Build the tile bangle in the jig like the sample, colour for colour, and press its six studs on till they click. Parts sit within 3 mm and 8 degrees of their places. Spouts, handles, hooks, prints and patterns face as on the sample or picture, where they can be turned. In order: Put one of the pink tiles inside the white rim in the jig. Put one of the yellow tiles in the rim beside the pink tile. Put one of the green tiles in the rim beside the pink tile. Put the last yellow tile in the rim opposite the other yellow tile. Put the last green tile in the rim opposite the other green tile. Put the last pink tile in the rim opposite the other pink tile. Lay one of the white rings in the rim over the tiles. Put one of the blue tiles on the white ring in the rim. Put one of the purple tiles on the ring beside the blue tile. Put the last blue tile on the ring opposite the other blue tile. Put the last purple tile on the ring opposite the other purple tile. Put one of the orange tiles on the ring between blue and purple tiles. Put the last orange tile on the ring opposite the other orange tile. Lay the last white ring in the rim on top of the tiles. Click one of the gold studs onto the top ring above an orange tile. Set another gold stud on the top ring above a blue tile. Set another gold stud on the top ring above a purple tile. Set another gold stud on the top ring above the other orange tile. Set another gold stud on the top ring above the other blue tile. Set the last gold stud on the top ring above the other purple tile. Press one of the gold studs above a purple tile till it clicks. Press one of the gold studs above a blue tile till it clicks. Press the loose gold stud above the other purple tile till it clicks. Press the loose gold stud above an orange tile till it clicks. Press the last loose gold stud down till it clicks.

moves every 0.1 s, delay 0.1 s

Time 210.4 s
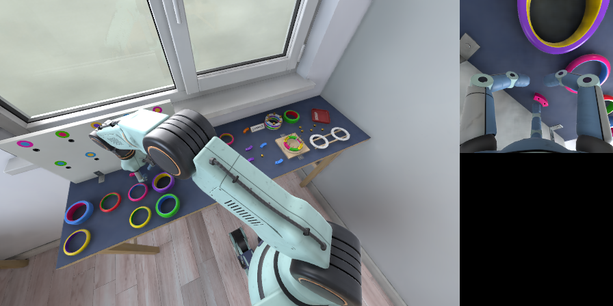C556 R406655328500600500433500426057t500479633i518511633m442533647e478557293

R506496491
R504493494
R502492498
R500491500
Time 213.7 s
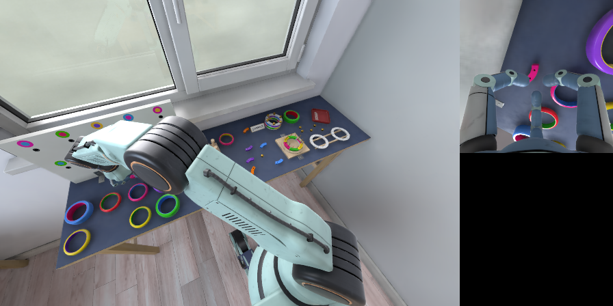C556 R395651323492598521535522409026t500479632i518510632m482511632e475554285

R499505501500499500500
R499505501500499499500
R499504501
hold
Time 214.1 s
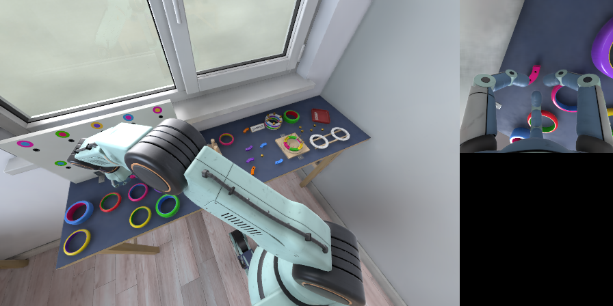C556 R394653324492598521538522410026t500479632i518510633m482511632e474556285

hold
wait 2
R500504501
R499508502
R499510503
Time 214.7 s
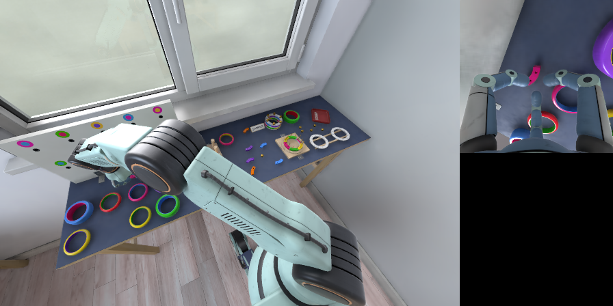C556 R394654324492598521538522410026t500479632i518510633m482511632e474557285

R499510503
R499509502
R499507501
hold
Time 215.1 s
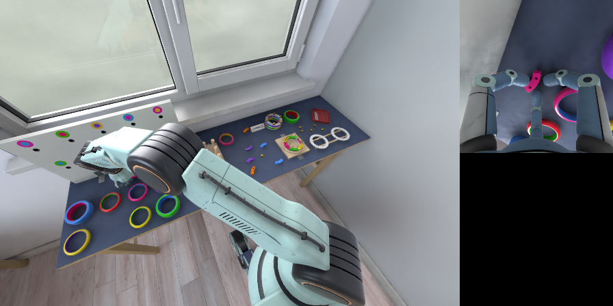C556 R394658325492598520538522410026t500479632i518510633m482511632e472560286

hold
Rt500505500i496498500m504497500
hold
Ri495498500m504498500
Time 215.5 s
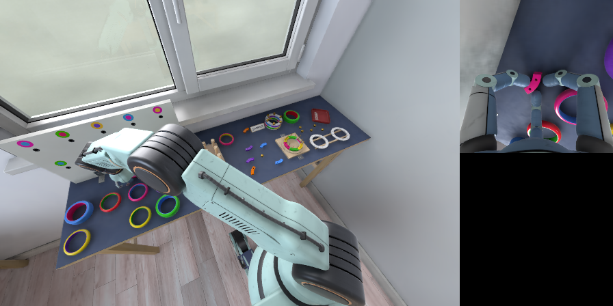C556 R393659325492598521538522410022t500482632i517510633m483509633e472560286

Rt500504500i495498500m504498500
Rt500499500i499500500m501500500
Rt500500499i498498498m502498498
Rt500503498i496496496m505496496
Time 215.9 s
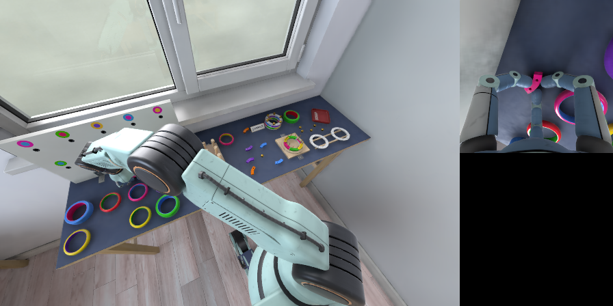C556 R393659325492598521538522410017t500483633i513509633m486508633e472560286

Rt500505497i495495495m506496495
Ri496496497m504496497
Rt500506497m503496498
hold
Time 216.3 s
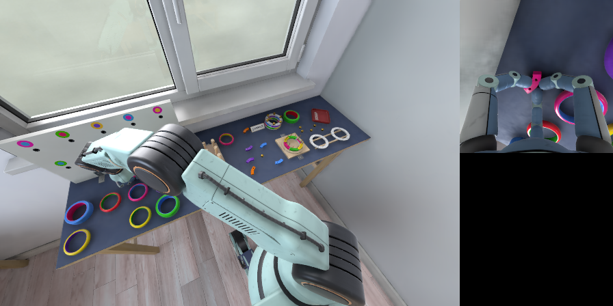C556 R393659325492598521538522410012t500484632i511507631m490507630e472560286

Ri498496499m502495499
hold
R500500500
R500494499
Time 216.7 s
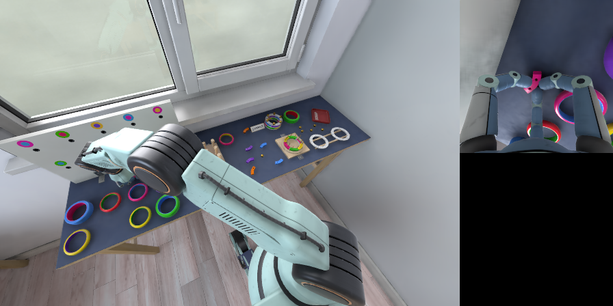C556 R393659325492598521538522410012t500484632i510507631m490507631e472560286

R501487497
R502480496t500506496i499495498m501494498
R504476495500501501500
R508473496500503501500
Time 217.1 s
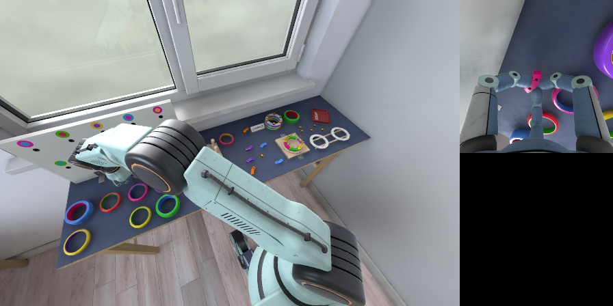C556 R394652324491597521537522410012t500484632i510507632m490507632e474556285

R512472497499506501500
R518472499498511501500
R526474501498516502500
R534479505497522504500
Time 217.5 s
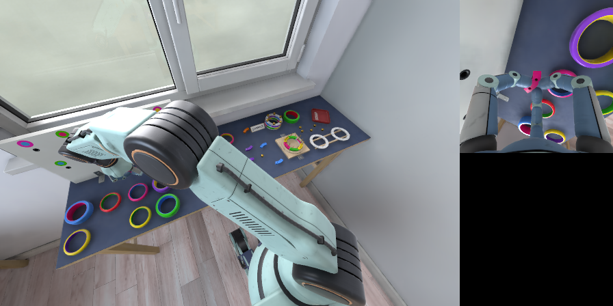C556 R401640323492598520525522406012t500483632i510507632m490507632e480546284

R541485508496527504500
R547491511496531505500
R550497513496534505500i500495498m500494498
R552499514495536505500
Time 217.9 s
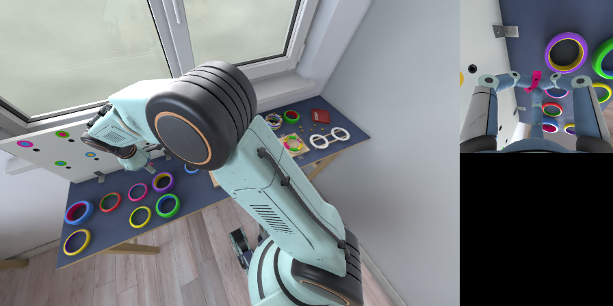C556 R419635326492598519482517403012t500483632i510507632m490507632e493533284

R552499515495536505500
R552499515496536504500
R553500515496536504500
R552500515496536504500
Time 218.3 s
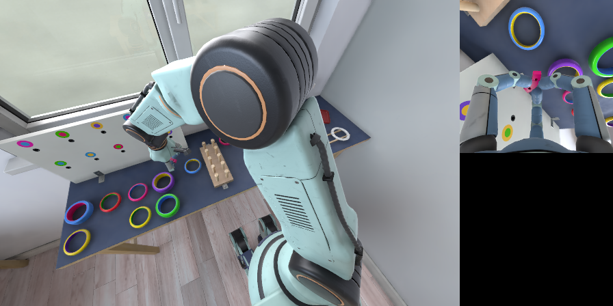C556 R442634333493598516433507426012t500483633i510507631m490507632e506524286

R552500515496536504500
R553500514496536503500
R552499514496536503500
R551499515496536503500
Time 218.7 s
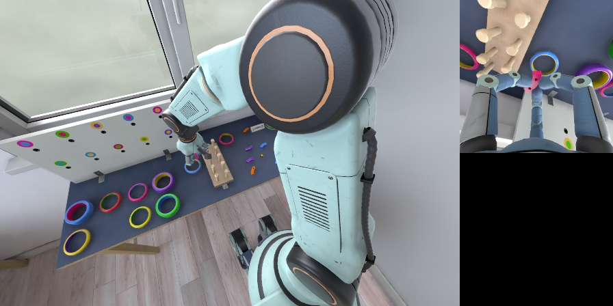C556 R466634338494599514404498472012t500483633i510507631m490507632e518518286

R552500515496536503500
R552500514497536503500t500507495i500495499
R552499515497536503500
R552500515497536502500
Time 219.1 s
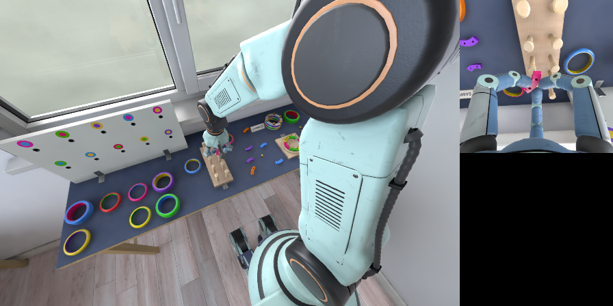C556 R489634345495599511404492527012t500483632i510507632m490507632e528514285

R552500515497536502500
R552500515497536502500
R552500514497536501500
R552500514497536501500
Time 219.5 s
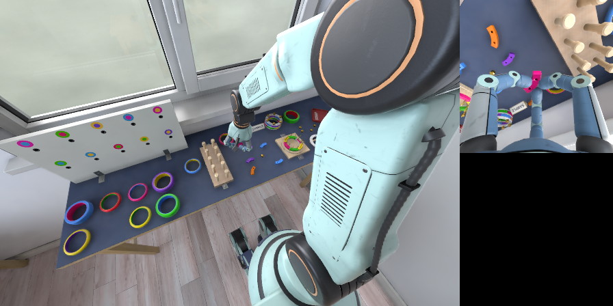C556 R512634351496600508433491574012t500483632i510507632m490507632e534513285

R552500515497536501500
R552500515497536501500
R552500515497536501500
R552500515498537500500
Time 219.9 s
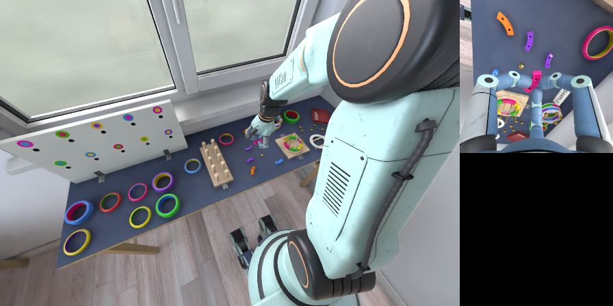C556 R535634357497600505482494598012t500483632i510507632m490507632e540514288

R552500515498536500500
R552500515498536500500
R552500515498536500500
R552500515498536499500
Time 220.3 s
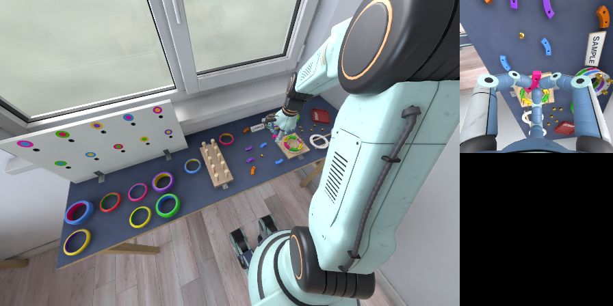C556 R558634363498600503537498593012t500483632i510507632m490507632e546516294

R551501514498535499500
R547503513498533499500
R543506512498531499500
R537512511499526499500
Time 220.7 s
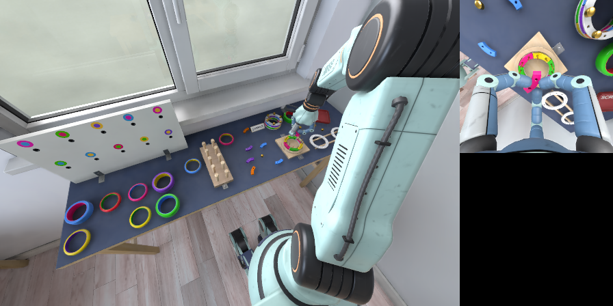C556 R580635369499600501579500562012t500483632i510507632m490507632e554521301

R529517508500520499500
R517516505500512499500
R507513502500505499500
R502508501
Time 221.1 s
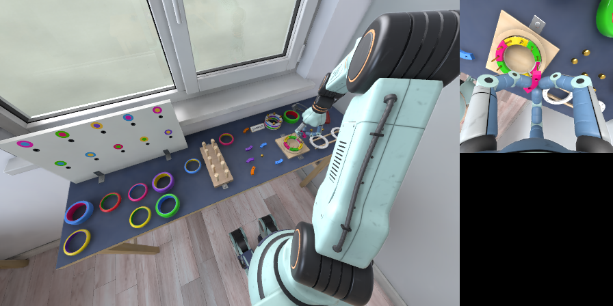C556 R591642372500600500592501539012t500483632i510507632m490507632e561527308

hold
R500500500500500500500
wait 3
R500501499
R501503499
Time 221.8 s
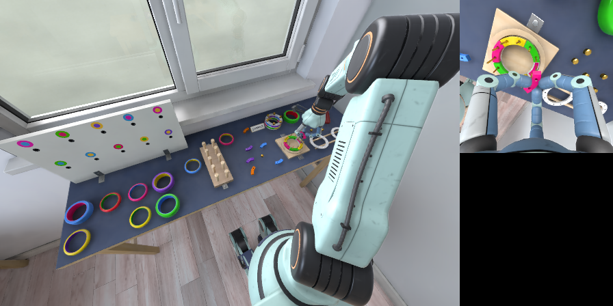C556 R591643372500600500592500539012t500483632i510507632m490507632e562528309

R501504499
R500505500
R500506500
R500506500
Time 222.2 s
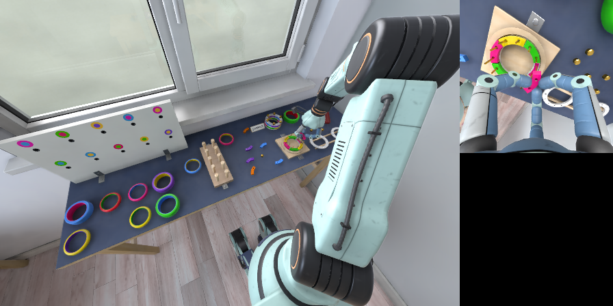C556 R591645372500600500592500539012t500483632i510507632m490507632e562528310

R500505500
R500505500
R500505500
R499505500
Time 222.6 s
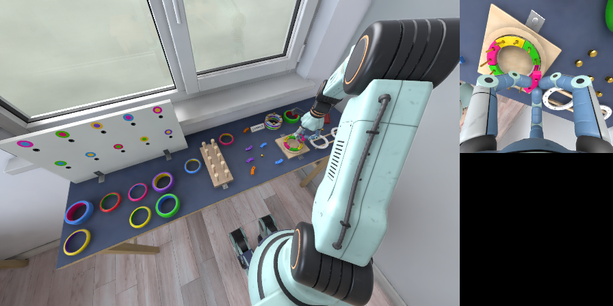C556 R592647372500600500592500539012t500483632i510507632m490507632e562529311

R499506500
R500506500
R500505500
R500505500
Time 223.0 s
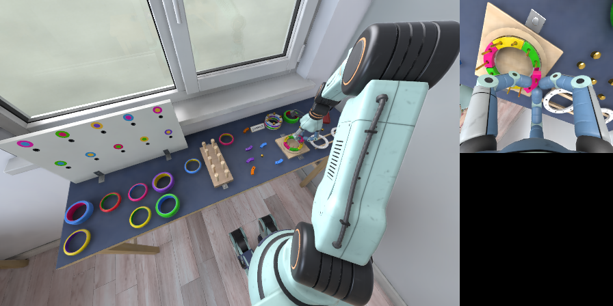C556 R591650372500600500592500539012t500483632i510507632m490507632e563531312

R500506500
R500506500
R500505500
R500505499
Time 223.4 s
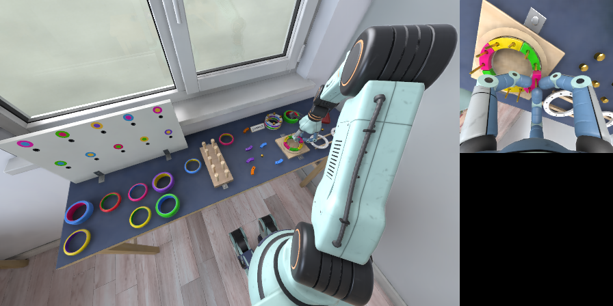C556 R591652372500600500592500539012t500483632i510507632m490507632e563532313

R500505499
R500505500
hold
hold
